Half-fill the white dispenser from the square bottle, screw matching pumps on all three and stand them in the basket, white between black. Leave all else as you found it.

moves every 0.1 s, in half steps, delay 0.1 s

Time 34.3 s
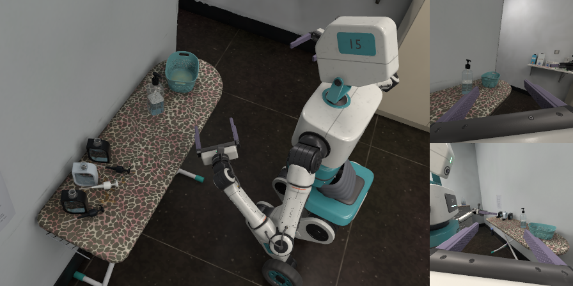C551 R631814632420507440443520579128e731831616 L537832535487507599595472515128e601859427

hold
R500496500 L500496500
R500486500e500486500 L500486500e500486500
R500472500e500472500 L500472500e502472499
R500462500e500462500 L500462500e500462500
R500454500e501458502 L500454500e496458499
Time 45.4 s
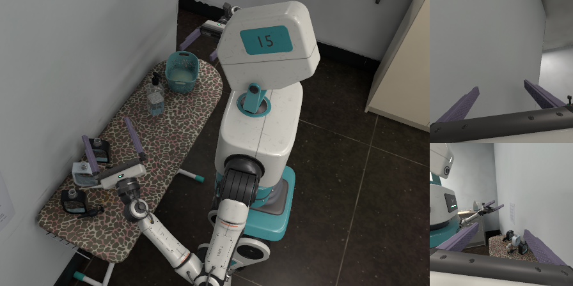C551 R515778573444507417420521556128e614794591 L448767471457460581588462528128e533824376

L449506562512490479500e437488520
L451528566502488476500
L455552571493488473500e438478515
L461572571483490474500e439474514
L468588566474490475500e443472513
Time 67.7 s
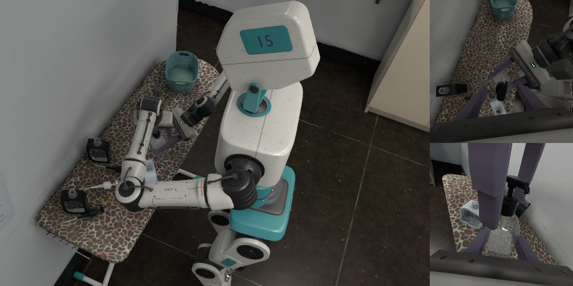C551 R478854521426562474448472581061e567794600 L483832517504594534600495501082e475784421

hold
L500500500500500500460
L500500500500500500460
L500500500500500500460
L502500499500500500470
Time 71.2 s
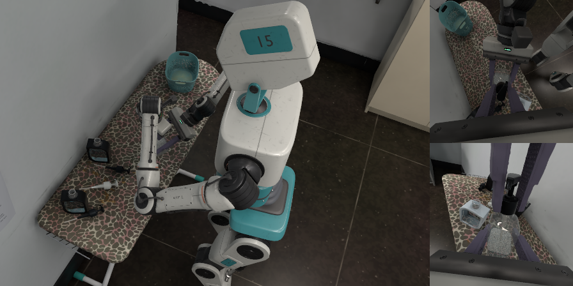C551 R478854521426562474448472581061e567794600 L483831517504594534586514451029e488806430

L500500500500480494540
L500500500500498500540
L500500500500502500537
hold
L499500498500500500500
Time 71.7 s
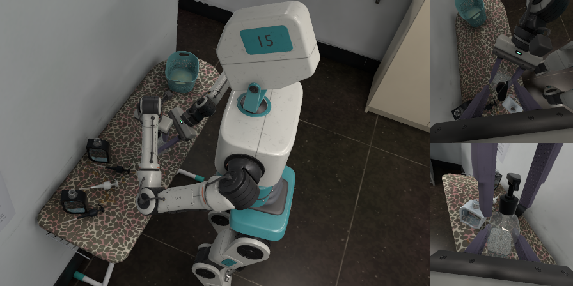C551 R478854521426562474448471581061e567794600 L483831517504594534590512458069e488807430

hold
L500500500
hold
L500500500501506502500
L500498500501542515500
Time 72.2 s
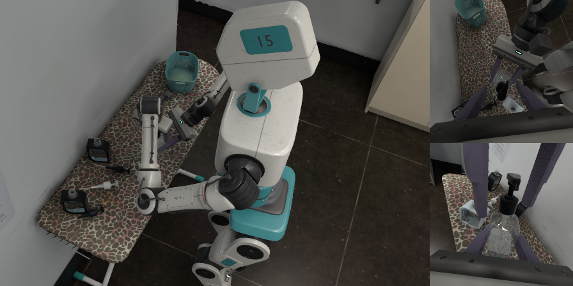C551 R478854521426562474448471581061e567794600 L483831517504594534590512457082e488807430

L500498500503578528500
L500500500503592535500
L500500500503596535500
L502500499503596535500
L502500499503596535500
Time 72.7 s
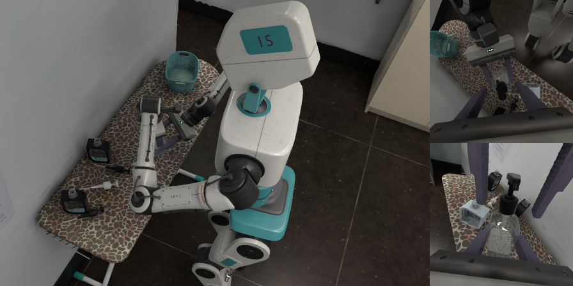C551 R478854521426562474448471581061e567794600 L483831517503594534529531410082e484801427

L500500500503596533500
L498500501503596533500
L500500500503596535500e483470487
L502498499503596535500
L500498500503596535500
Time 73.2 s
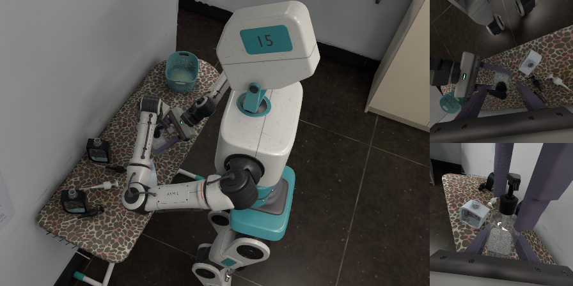C551 R478854521426562474448471581061e567794600 L483831517503594534429526434082e478792423

L500500500503594535500
L500500500503594535500
L500500500503596535500
L500500500503596533500
L500500500503596533500
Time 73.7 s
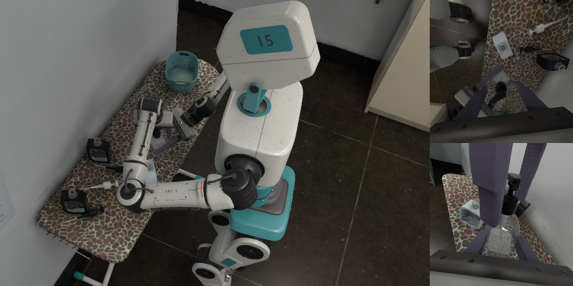C551 R478854521426562474448471581061e567794600 L483831517503594534402497519082e475786421

L500498500503596535500
L502500499503596535500
L500500500505596534500
L500500500505590532500
L500498500503554520500
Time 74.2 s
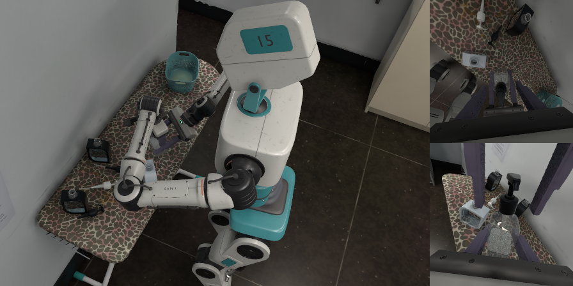C551 R478854521426562474448471581061e567794600 L483831517504594534452472583082e474782420

L500500500500518506500
hold
L500500500500500500460
L502500499500498500460
L502500499500498500460
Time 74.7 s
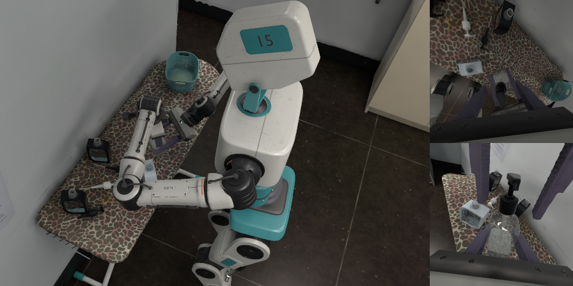C551 R478854521426562474448471581061e567794600 L483831517503594534468469589082e474780420

L500500500
L498500501500500500460
L500500500500500500460
L500498500500500500460
L500500500500500500460
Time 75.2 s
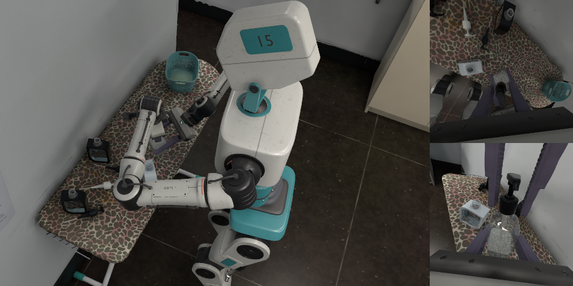C551 R478854521426562474448471581061e567794600 L483831517503594534467469589042e474780420

L500500500500500500460
L501500502500500500471
hold
hold
hold
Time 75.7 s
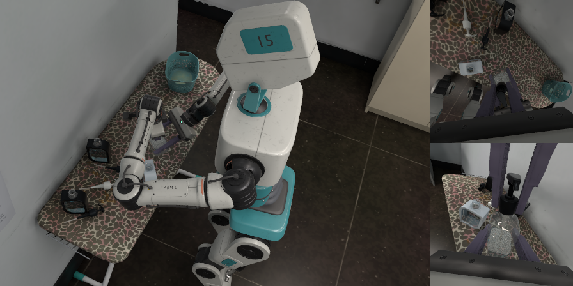C551 R478854521426562474448472581061e567794600 L483831517503594533467469589029e474780420

hold
hold
L500498500499460485500e499500498
L500498500498420471500
L500500500499406466500
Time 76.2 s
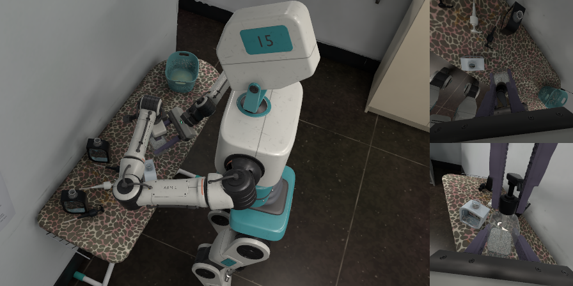C551 R478854521426562474448472581061e567794600 L483831517503594534447473580029e473780420

L500500500497404467500
L500500500497404465500
L499500503497406465500
L498500501497406467500
L498500501497404467500
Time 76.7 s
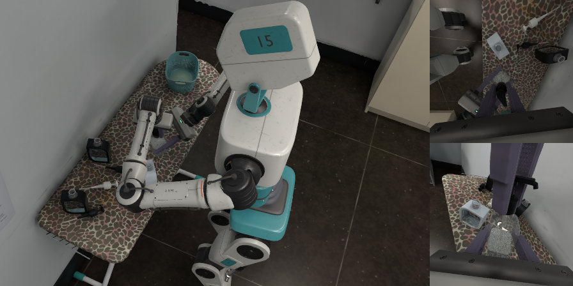C551 R478854521426562474448472581061e567794600 L483831517504594534400505496029e476787421

L498500501497404465500
L498500501497404465500
L498500501495404468500
L498500501495404468500e509518508
L498500501497404465500
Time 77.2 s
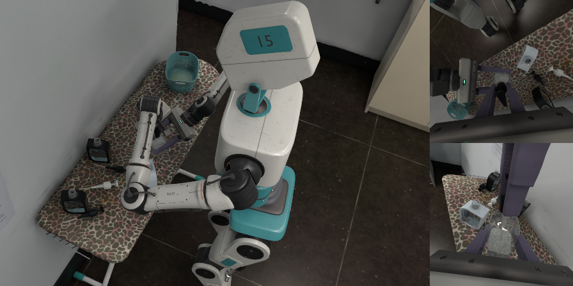C551 R478854521426562474448472581061e567794600 L484831517503594534448531420029e479794423

L497500499497406465500
L497500499495406466500
L497500499495404466500
L497500499495404466500
L499500498495406466500
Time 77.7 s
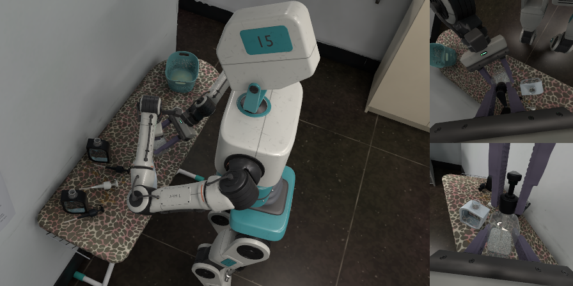C551 R478854521426562474448473581061e567794600 L483831517504594534541530414029e483801426

L499500498495406466500
L499500498495412468500
L499494496497444480500e509508508
L499490496
hold
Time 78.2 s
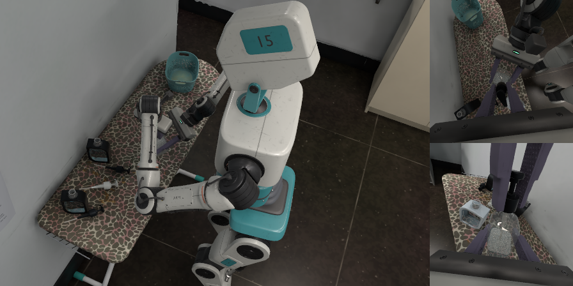C551 R478854521426562474448472581061e567795600 L483830516504594534588513454029e487805429

hold
hold
hold
hold
hold
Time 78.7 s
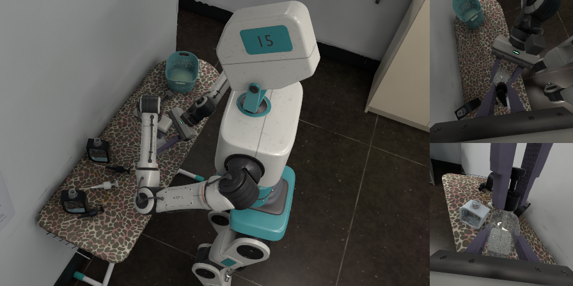C551 R478854521426562474448472581061e567794600 L483830516504594534588513454029e487805429

hold
hold
hold
hold
hold
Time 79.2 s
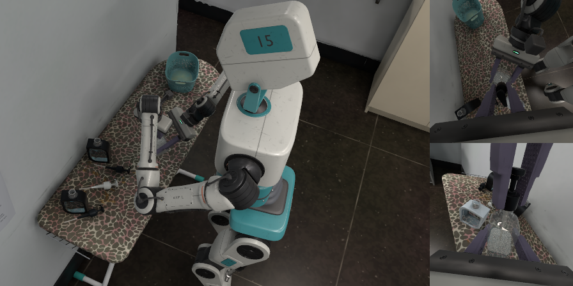C551 R478854521426562474448471581061e567794600 L483830516504594534588513454029e487805429

hold
hold
hold
hold
hold
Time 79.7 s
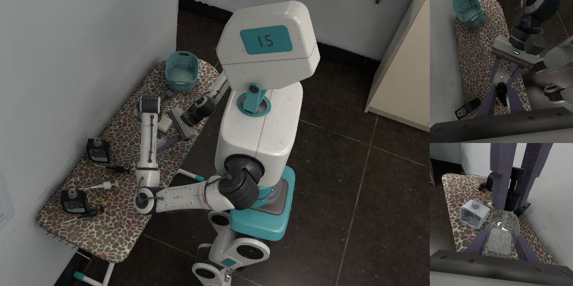C551 R478854521426562474448471581061e567794600 L483829516504594534588513454029e487805429

hold
hold
hold
hold
hold
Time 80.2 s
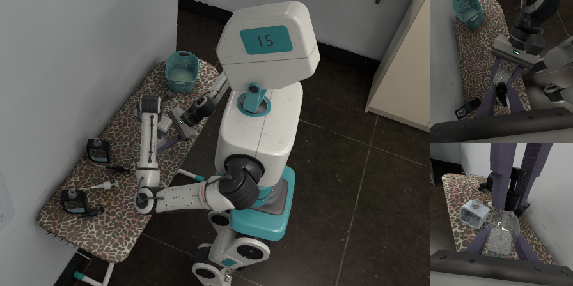C551 R478854521426562474448471581061e567794600 L483829516504594534588513454029e487805429

hold
hold
hold
hold
hold
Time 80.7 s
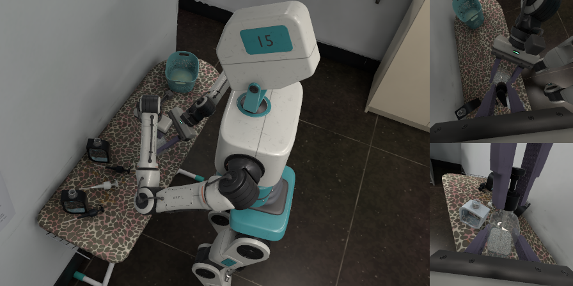C551 R478854521426562474448471581061e567794600 L483829516504594534588513454029e487805429

hold
hold
hold
hold
L499480492501502502500
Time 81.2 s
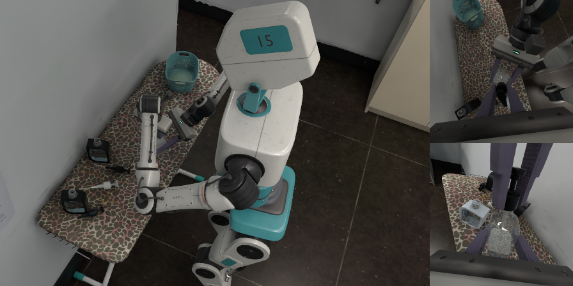C551 R478854521426562474448471581061e567794600 L483829516504594534588513454029e487805429

L499458484501506502500
L497438478501510504500e464450487
L497424473499512504500e446420472
L498418471499514504500e447406468
L498418469499514503500e455404462
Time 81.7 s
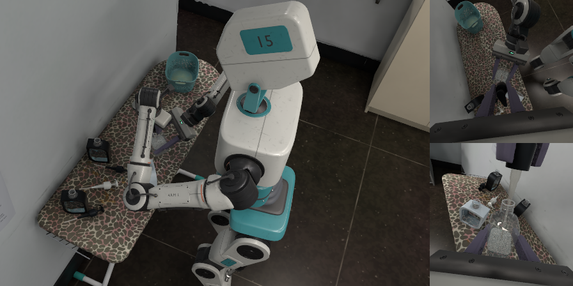C551 R478854521426562474448471581061e567795600 L482812510503594534582517446029e477789424

L498418469501514502500e464398464
L498418471501514504500e472398457
L498418471501514504500e482398460
L497422465499512504500e491410461
L489442444501508502500e498440446
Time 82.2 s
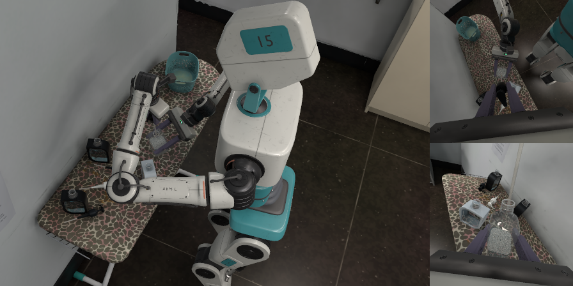C551 R478854521426562474448471581061e567795600 L482789501503594534574521436029e470762413

R501498497498500501500 L482468424500506500500e504478427
R509494484491504499500 L477486409
R521490469482508498500 L477498409e518502411
R530486458474510498500 L482500428e520488423
R534484450468510498500 L488500451e516490448
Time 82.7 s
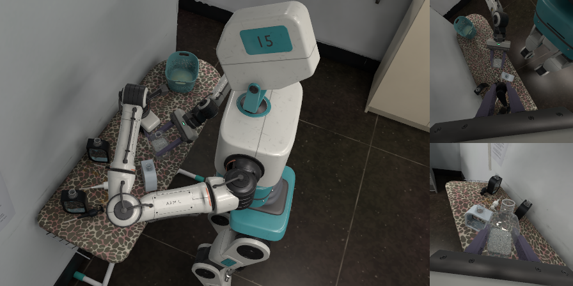C551 R481853516425560471451480585061e568796600 L477785480504594534573521435029e473759394

R532484447465512497500 L494500477
R530486445465512497500
R527488449465510497500
R523488450465508495500
R517490450465508495500
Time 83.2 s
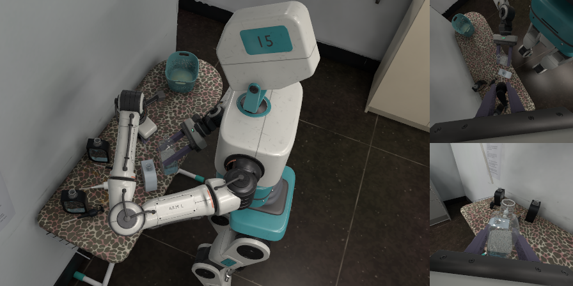C551 R489849502423550460461512591061e575804595 L476785476504594534572521434029e475758387

R513492451465510495500
R510494454464508493500
R506494456465506491500
R501494455465506491500
R498496456465506491500
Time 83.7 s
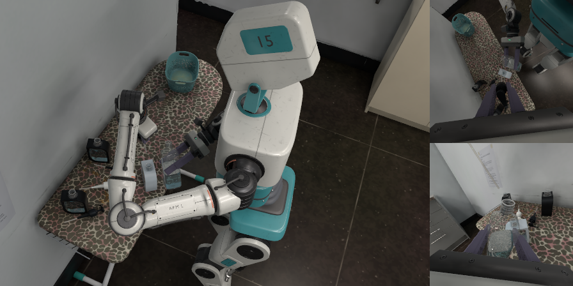C551 R492847489423540451469545584061e581813588 L475785476504594534573521434029e475758388

R494498458465504491500
R490500459465504491500
R486502460464504489500
R481502462464502489500
R476502462464502489500
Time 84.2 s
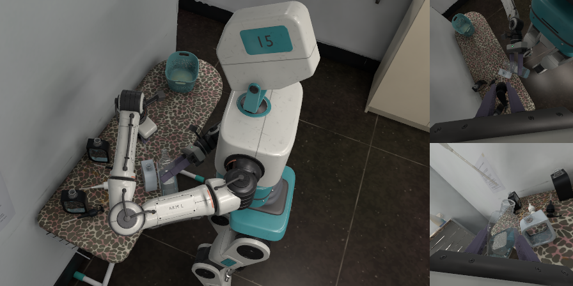C551 R488848476424527441479576562061e584823576 L475785476504594534573521434029e475758388

R474506462466502488500
R471508465466500486500
R466506469466500486500
R470504474471500489500
R478504480480500492500
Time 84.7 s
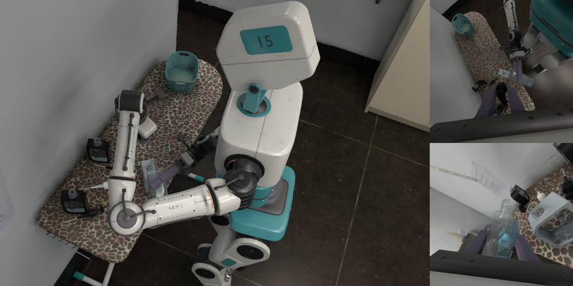C551 R480850467427516434489593535061e581829565 L475785476504594534573521434029e475758388

R488502489490500495500
hold
hold
hold
R500502500491500499500
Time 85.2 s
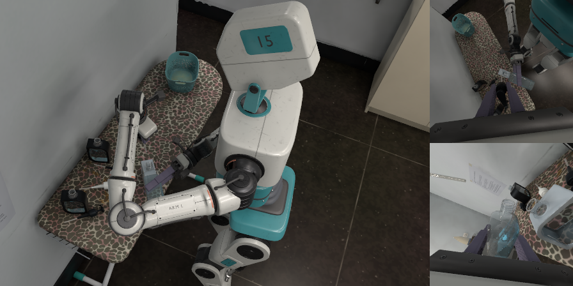C551 R478850466427515433491595531061e580830563 L475785476504594534573521434029e475758388

R499502503484500497500
R499500503484500495500
R501496502484500495500
R501496502484500495500
R499494503486500496500
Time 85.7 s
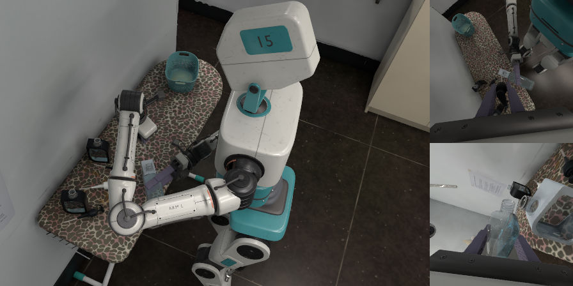C551 R478850466428508432495598517061e583831561 L475785476504594534573521434029e475758388

R500494500488500496500
R500494500490500497500
R500494500
R500494500496500499500
hold
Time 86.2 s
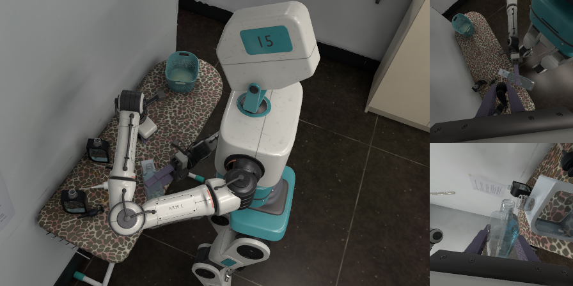C551 R478849466428504431497600508061e584832559 L475785476504594534573521434029e475758388

R500496500496500499500
R500494500495500498500
hold
R500496500497500499500
R500496500496500499500
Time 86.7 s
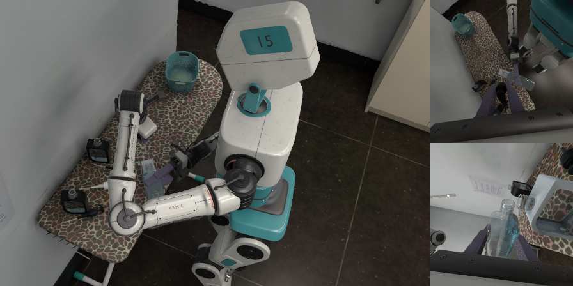C551 R478848466428503431498600505061e584832559 L475785476504594534573521434029e475758388

R500496500496500499500
R500496500496500499500
R500494500
R500494500497500499500
R500496500496500499500
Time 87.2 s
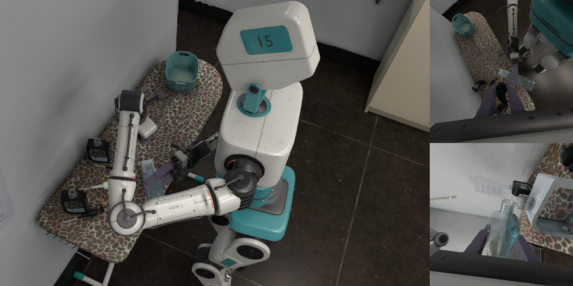C551 R478847466428501431499600502061e584832559 L475785476504594534573521434029e475758388

hold
R502498499
hold
R500498500
R500498500497500499500
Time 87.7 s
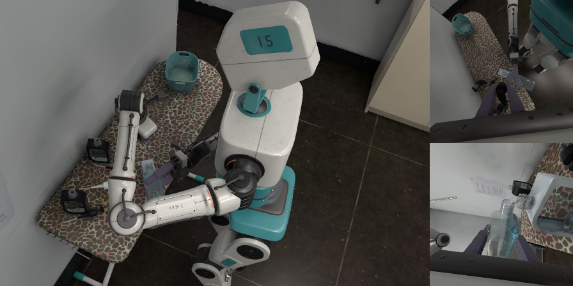C551 R478847466428500431499600501061e585832559 L475785476504594534573521434029e475758388

hold
hold
R500498500
hold
hold
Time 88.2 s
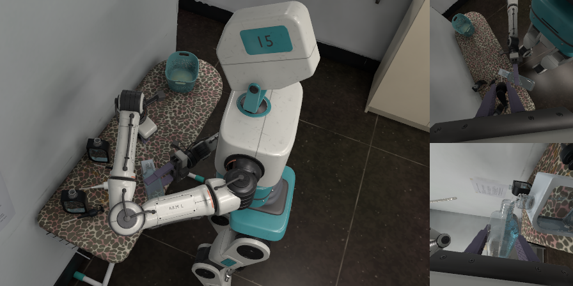C551 R478847466428500431500600500061e585832559 L475785476504594534573521434029e475758388

hold
R500498500
hold
hold
R500498500498500501500
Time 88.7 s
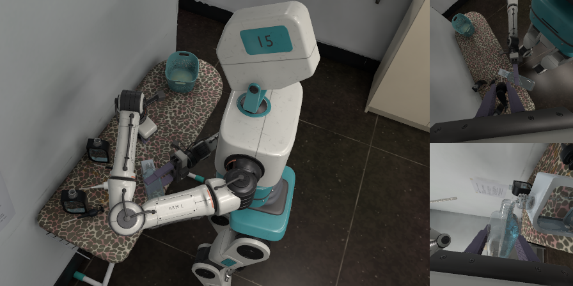C551 R478847466428500431500600500061e585832559 L475785476504594534573521434029e475758388

hold
R500498500
hold
R500498500497500499500
hold
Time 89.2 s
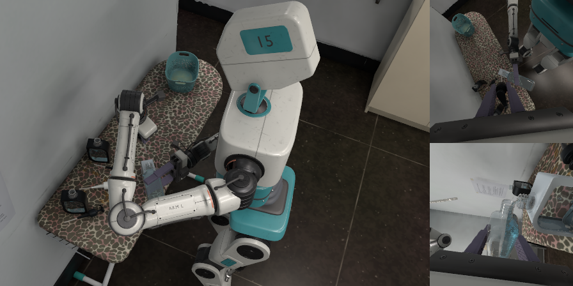C551 R478846466428499431500600499061e585832558 L475785476504594534573521434029e475758388

hold
hold
hold
R500498500
hold
